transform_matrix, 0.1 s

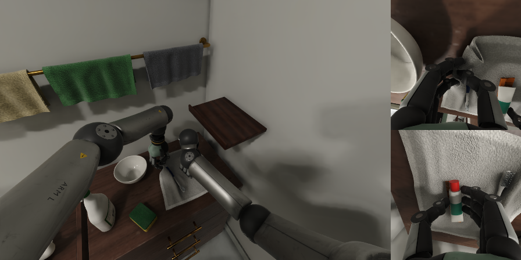R 586 -63 40, 8 -7 -99, -57 82 -10, 20, tips 0 -20 145, 23 18 147, 0 18 147, -23 18 147. L 641 100 38, -10 10 -99, 35 -93 -13, 2, tips 0 10 144, 23 6 143, 0 -10 148, -23 2 144. Base. Head -8 42. Camera 139 -12 706, 73 -10 -67, -14 -99 0
right matrix: -0.818 -0.570 0.077 0.586 -0.575 0.815 -0.072 -0.063 -0.022 -0.103 -0.994 0.040; gripper: 0.020; thumb: 0.000 -0.020 0.145; index: 0.023 0.018 0.147; middle: 0.000 0.018 0.147; ring: -0.023 0.018 0.147
left matrix: 0.930 0.354 -0.100 0.641 0.364 -0.926 0.103 0.100 -0.056 -0.132 -0.990 0.038; gripper: 0.002; thumb: 0.000 0.010 0.144; index: 0.023 0.006 0.143; middle: 0.000 -0.010 0.148; ring: -0.023 0.002 0.144
base: 0.000 0.000 0.000
head: -0.140 0.732

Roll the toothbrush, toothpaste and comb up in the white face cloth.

right matrix: -0.805 -0.589 0.074 0.590 -0.593 0.802 -0.066 -0.071 -0.020 -0.097 -0.995 0.035; gripper: 0.005; thumb: 0.000 -0.015 0.143; index: 0.023 0.015 0.146; middle: 0.000 0.016 0.146; ring: -0.023 0.016 0.146
left gripper: 0.000; thumb: 0.000 -0.002 0.138; index: 0.023 0.008 0.143; middle: 0.000 0.001 0.143; ring: -0.023 0.003 0.143
